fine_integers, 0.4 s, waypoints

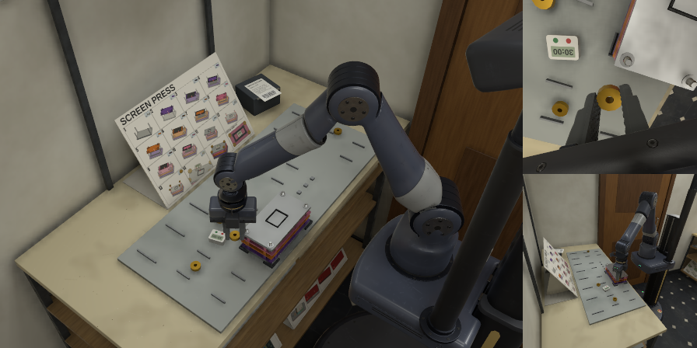R 459 229 109, 0 0 -100, -81 -58 0, 25. Base. Camera -94 852 1153, 42 -57 -71, -80 -60 -1
45875,22878,10860,-27917,14380,-61,2509,0,0,0

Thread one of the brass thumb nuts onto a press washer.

45564,22656,11800,-30835,6259,-42,1653,19,-8,0
